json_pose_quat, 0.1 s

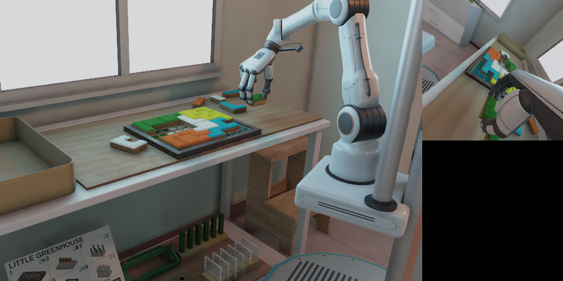R 513 -195 97, 0 0 -100, 33 94 0, 63, tips 22 23 177, 34 107 178, 9 107 178, -14 58 81, -31 59 73. Base. Camera -190 1335 570, 47 -80 -37, -85 -52 4
{"arm": {"position": [0.513, -0.195, 0.097], "rotation": [0.002, 0.169, 0.986, -0.001], "gripper": 0.063, "thumb": [0.022, 0.023, 0.177], "index": [0.034, 0.107, 0.178], "middle": [0.009, 0.107, 0.178], "ring": [-0.014, 0.058, 0.081], "little": [-0.031, 0.059, 0.073]}, "base": [0.000, 0.000, 0.000]}

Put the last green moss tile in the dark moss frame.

{"arm": {"position": [0.514, -0.195, 0.098], "gripper": 0.048, "thumb": [0.023, 0.044, 0.173], "index": [0.033, 0.097, 0.177], "middle": [0.009, 0.097, 0.176], "ring": [-0.014, 0.060, 0.080], "little": [-0.031, 0.060, 0.073]}}
